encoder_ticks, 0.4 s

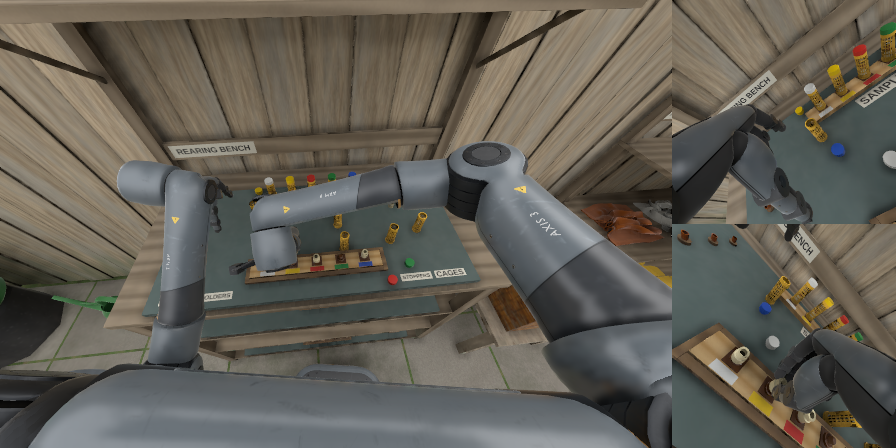R joints 85 16 -89 95 -133 77 -91, 417 148 73, -2 -10 -100, 97 24 -4, 7, tips 17 36 123, 25 59 125, 6 59 125, -14 42 57. L joints 4 14 5 129 9 -96 13, 499 332 164, 1 -1 -100, -98 -18 -1, 71, tips 16 13 121, 29 -105 124, 6 -44 75, -13 -40 66. Torso joints 734. Base. Head 3 53. Camera 124 4 620, 60 3 -80, 5 -100 0
3015,2226,1038,3125,538,2925,1018,7,17,36,123,25,59,125,6,59,125,-14,42,57,2093,2211,2110,3513,2145,956,2201,71,16,13,121,29,-105,124,6,-44,75,-13,-40,66,734,0,0,2048,2083,2651

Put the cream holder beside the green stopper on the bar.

2998,2219,1009,3116,497,2883,1005,0,20,62,112,24,47,119,6,44,116,-13,42,58,2096,2212,2112,3504,2148,959,2200,71,17,13,121,29,-105,123,6,-44,75,-13,-40,66,734,0,0,2048,2085,2650
